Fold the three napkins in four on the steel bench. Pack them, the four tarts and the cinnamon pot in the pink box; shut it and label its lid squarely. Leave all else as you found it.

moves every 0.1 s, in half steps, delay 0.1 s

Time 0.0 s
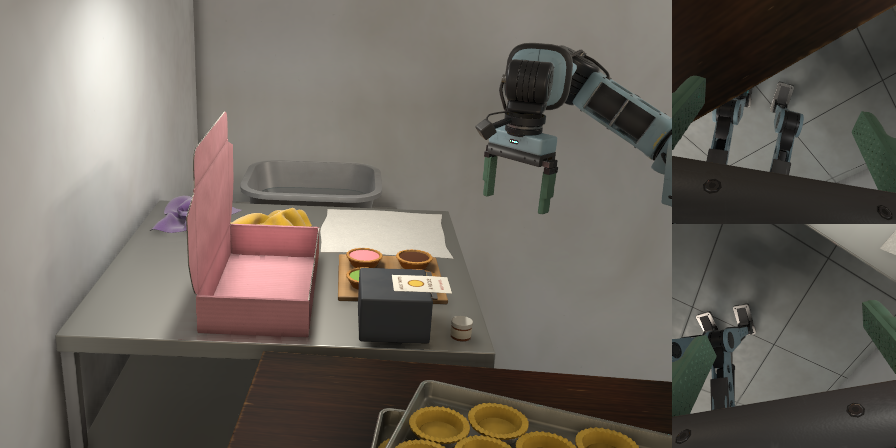C521 R578609571500600500436500577110e616561638 L635617481500600500436500577110e696574434

hold
R500496500 L500496500e496506501
R500484500e504482501 L500484500e494510501
R500468500e506464499 L500468500e493506503
R502454500e508454500 L502454500500500502500e493496505
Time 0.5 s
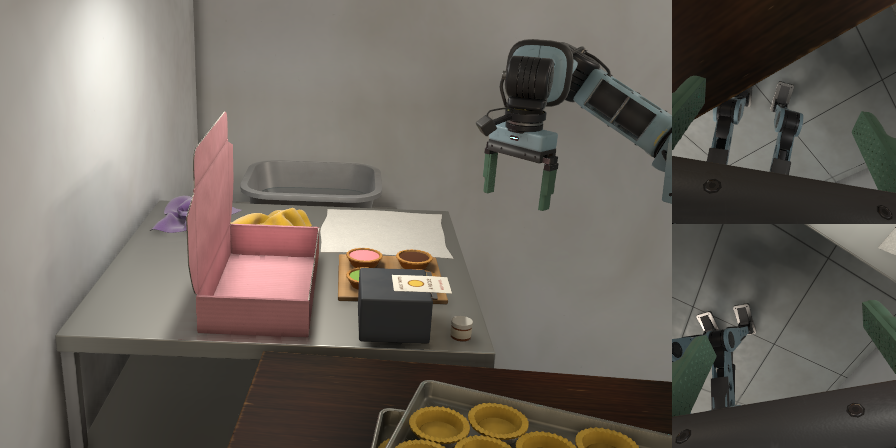C521 R578606571500600500436500577110e616559638 L635614481500600500436500577110e695575434

R502448500500500502500e508450500 L500448500e492488508
R500450500e506450499 L500450500e494482509
R500456500e504450499 L500456500498500500500e496476509
R500458500e506450499 L500458500e498472508
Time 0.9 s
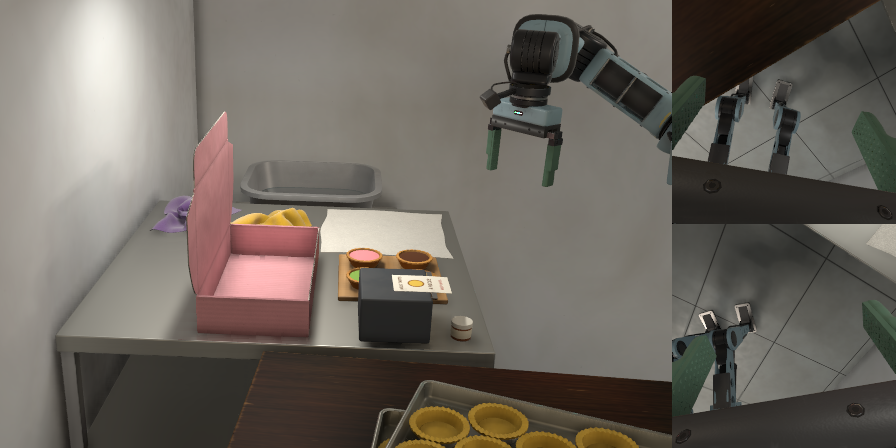C521 R579595571499600499436500577110e618548638 L635603481499600500436499577110e694572435

R500458500e506452499 L500458500e500472508
R500456500e506452499 L500458500e500474508
R500460500e504452499 L500460500e500474508
R500460500e504450499 L500460500e500474510
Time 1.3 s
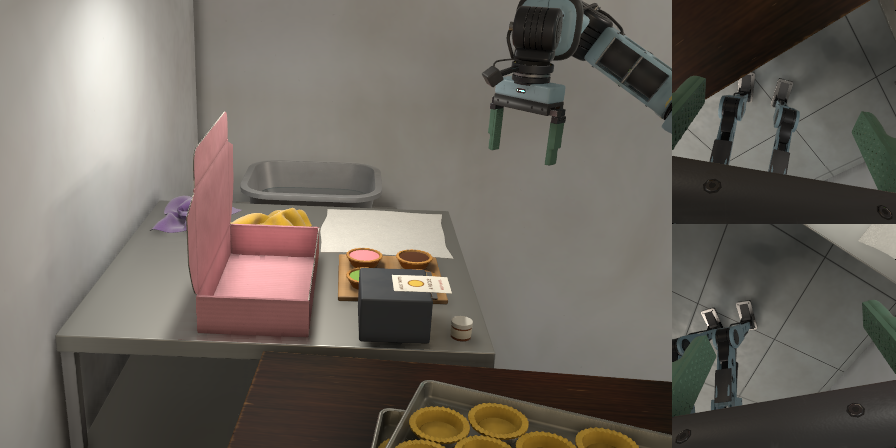C521 R579585571499600499437500577110e619538637 L635593481499600500436500577110e693566437

R500460500e505448497 L500462500e501478513
R498468500e505450497 L500470500e501482513
R498486500500500498500e501462496 L500486498500500498500e502496511
R498500500 L498500500502500498500e498510508
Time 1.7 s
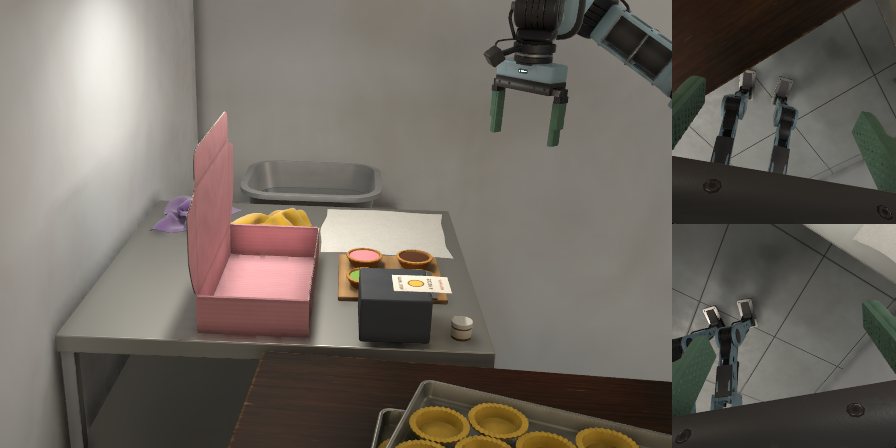C521 R578578571500600500437500577110e620527637 L635586481499600500436500577110e694561440

Le497512503
hold
hold
hold
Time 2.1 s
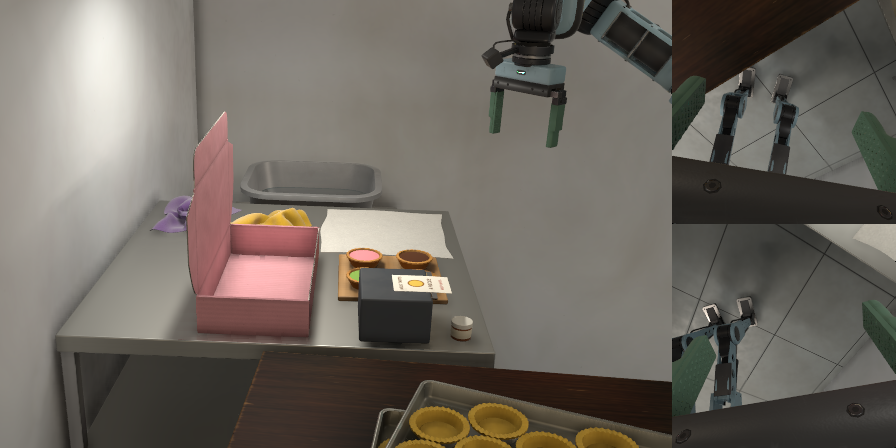C521 R578579571500600500436500577110e619525636 L634587481500600501436499577110e693563441

B500499499
B503497497
R500500500 L500500500 B506494493
B510490488
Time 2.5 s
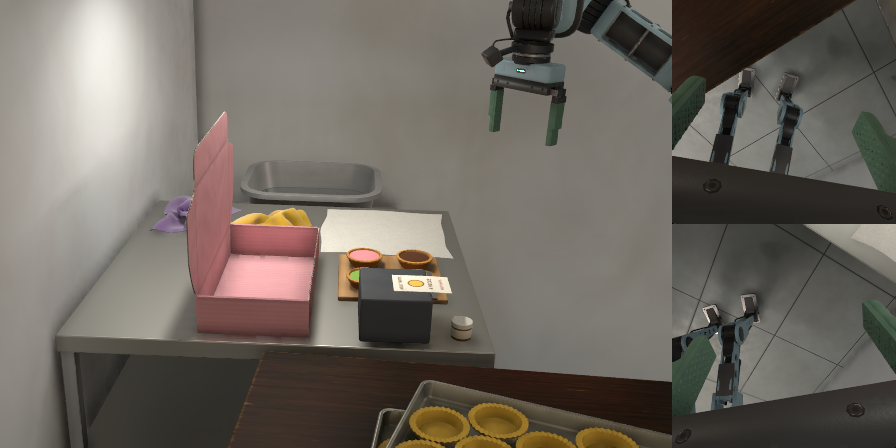C521 R578578572500600500437500578110e619525637 L633586482500600501437499577110e692563441

B514486483
B517482478
B520478474
B523475471
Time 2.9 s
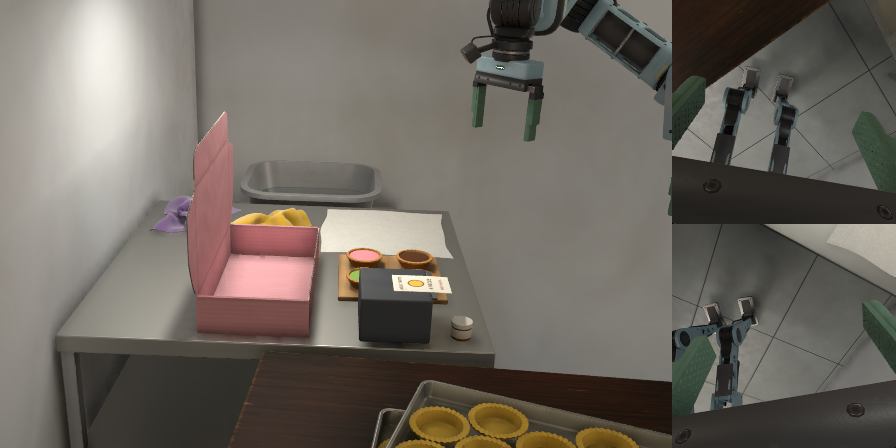C521 R569578583500600500442500582110e614525646 L618587489500600501442499581110e674563445

B525472467
B527470464
B530467461
B532465459
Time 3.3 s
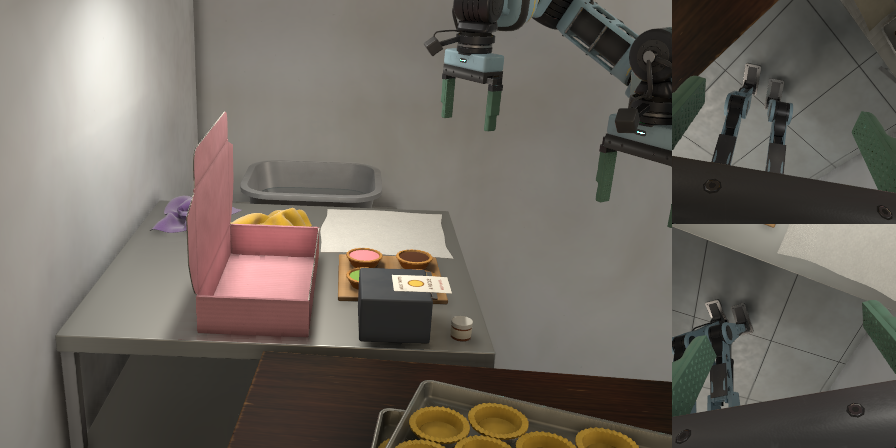C521 R557579600500600500450500587110e609525656 L598587502500600501450499586110e653563452

B533463457
B534461455
B535460454
B536460453
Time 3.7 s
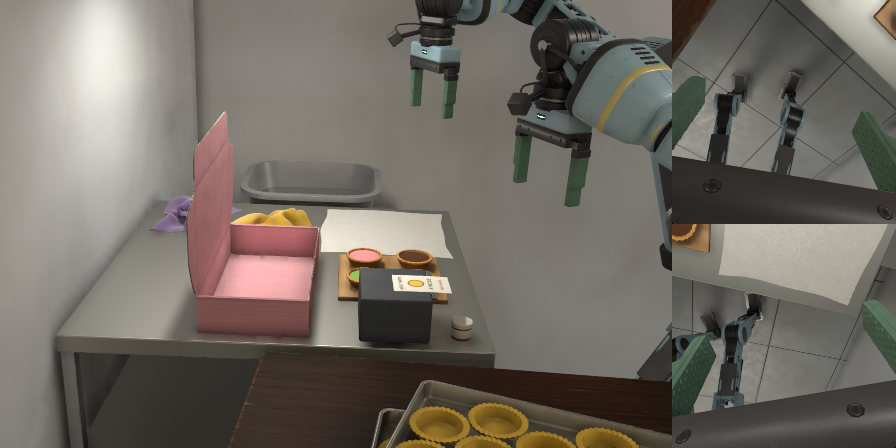C521 R543579626500600500462500592110e603525675 L571587524500600501461499592110e620563466

B536460453
B535460453
B535460454
B534461455
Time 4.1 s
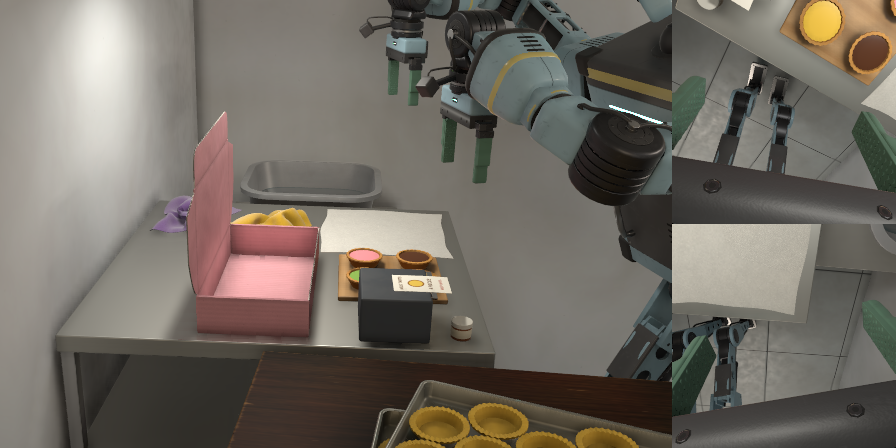C521 R533579656500600500475500597110e598525695 L545587550500600501475500597110e586563486

B533463457
B532465458
B530467461
B528469464
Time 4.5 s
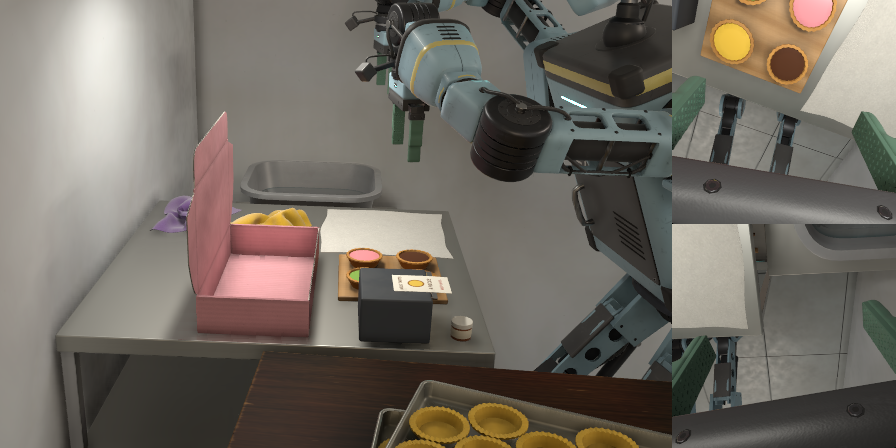C521 R527579685500600500488500599110e597525715 L526587578500600500488500599110e557563510

B525472467
B523475470
B520478474
B517482478
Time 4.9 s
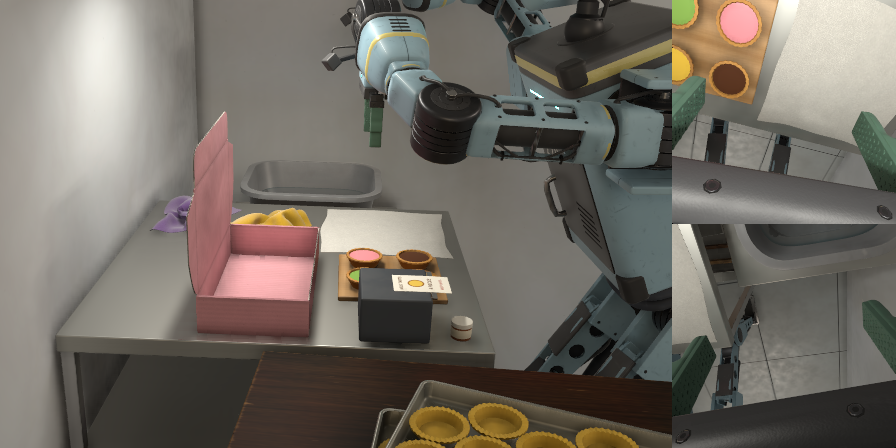C521 R525579708500600499499501600110e598525733 L512587603500600500498500600110e533563534

B514486483
B510489487
B506493492
B503497496
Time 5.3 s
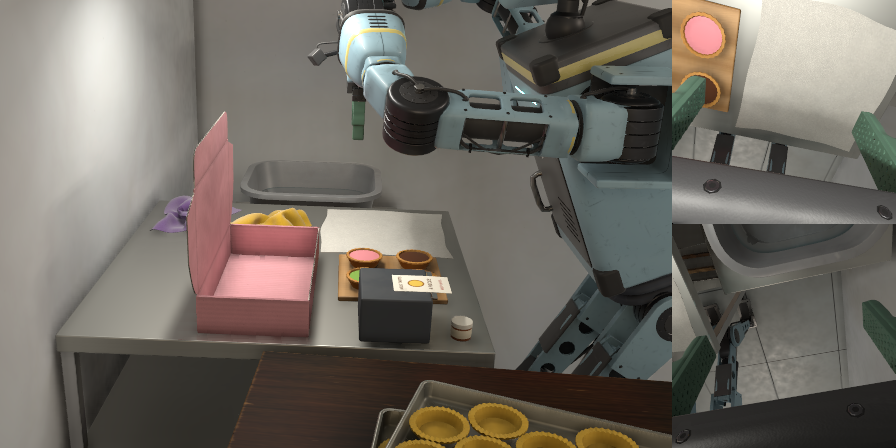C521 R525579718500600499503501600110e599525740 L508587612500600500502500600110e526563543

hold
hold
hold
hold
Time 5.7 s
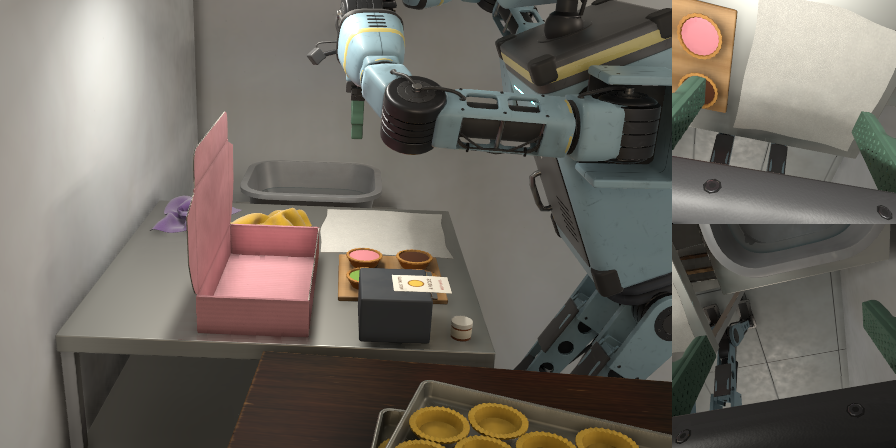C521 R525578717500600500503500600110e599525740 L508587612500600501503499600110e526563544

R499508494500494500496 L502506500500506500496
R501514484500488500491 L504512499500512500491e500496490
R501520476500484500500 L505518497500516500500e500488484
R502524474500482500496 L507520495500520500496e500484482
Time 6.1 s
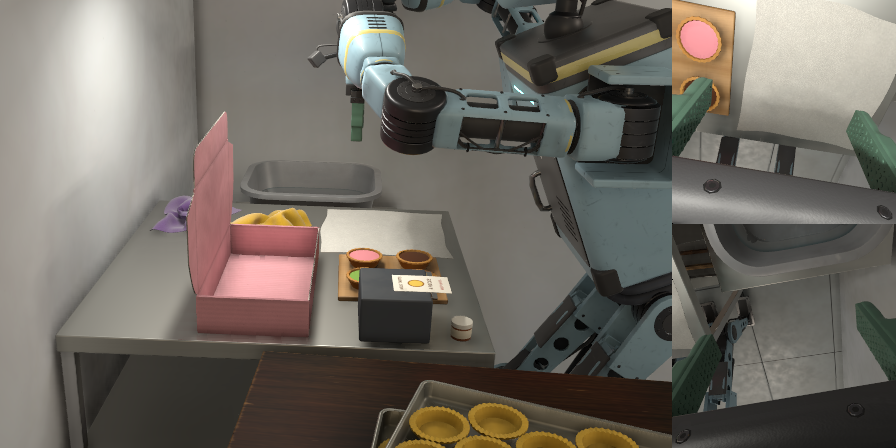C521 R525581715500600500496500600101e598525740 L509589612500600500510500599101e526562542

R503528470500478500500 L509524496500524500500e502486480
R501530466500474500496 L511524498500526500496e502486482
R500534461500472500500 L511530496500528500500e502488482
R503540458500470500496 L511534494500530498496e502492482
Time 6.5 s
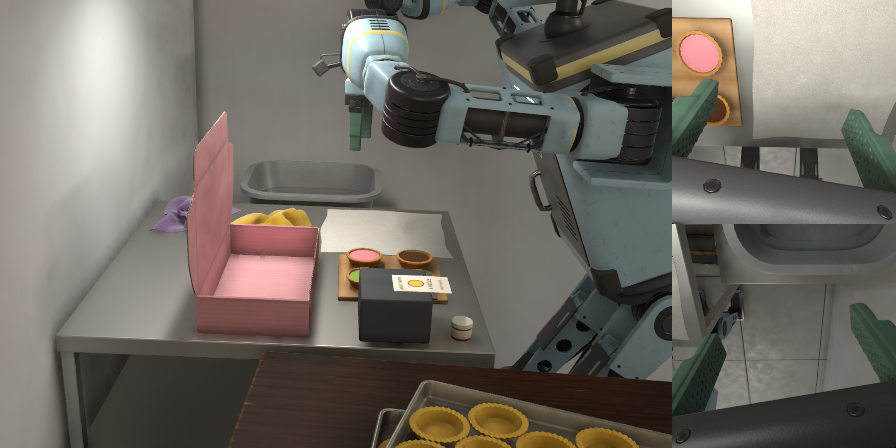C521 R526588707501600500477500597093e595526739 L511595611500600500529500596093e526560538

R502538455500468502500 L511530496500532500500e504484482
R502544453500468500495 L511538494500534500495e501492484
R502544453500466500500 L513538495500534500500e501504486
R503544449500464500496 L513538495500536500496
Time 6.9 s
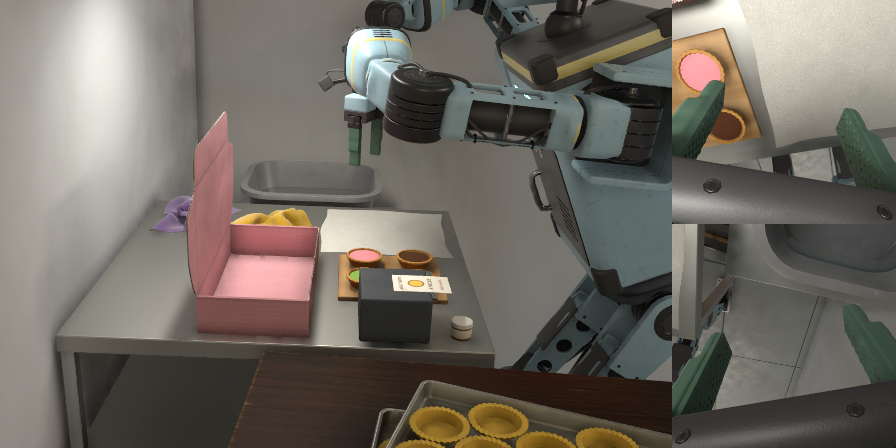C521 R526597697500600500454500589084e590525738 L514603610500600500552500585084e526558534

R503544449498464500500 L513538495500538500500
R503548447498464500496 L513544495500538498496
R503546447500462502500 L513540495500538500500
R503546447500462502496 L513540495500538500496
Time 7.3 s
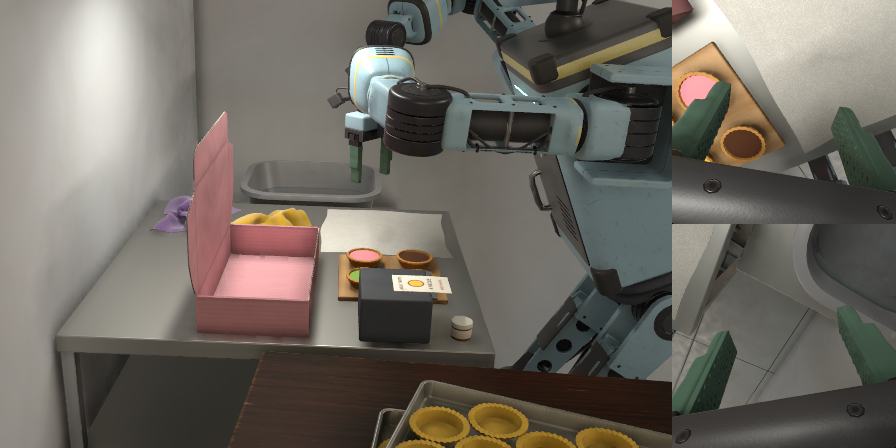C521 R527607686500600500431500573076e581524734 L516611609500600500574500567076e526563532

R503546449500464500500 L513540495500538500500
R501546449500464500495 L513540495500536500495
R503546449500464500500 L513538495500536500500
R503544451498464500496e453514473 L513538495500536500496
